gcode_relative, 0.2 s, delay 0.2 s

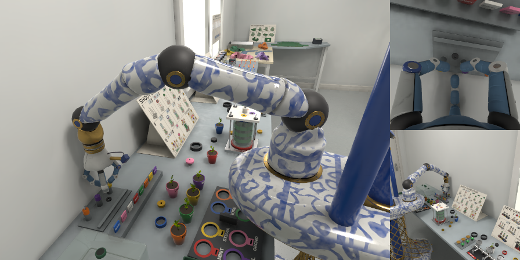R 606 220 70, -2 0 -100, 16 99 0, 23, tips 0 -19 132, 16 10 132, -17 10 132. Base. Camera 60 607 602, 40 -78 -48, -89 -45 -2

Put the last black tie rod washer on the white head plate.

G91 G1 X-0.3 Y0.0 Z-7.7 A0.0 B0.0 C0.0 S23.1
